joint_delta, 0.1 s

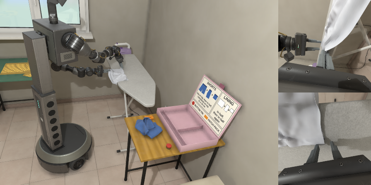R joints 48 -17 -23 43 38 -77 10, 706 -63 115, 32 -11 -94, 32 95 0, 36. L joints 7 -1 -51 80 30 -4 97, 553 -41 96, 94 -34 -9, -8 3 -100, 2. Torso joints 853. Base. Camera -648 -1543 1049, 64 56 -53, 70 -71 9

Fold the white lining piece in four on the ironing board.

R492501506497488515496500 L500500500499500501501498 B500500500
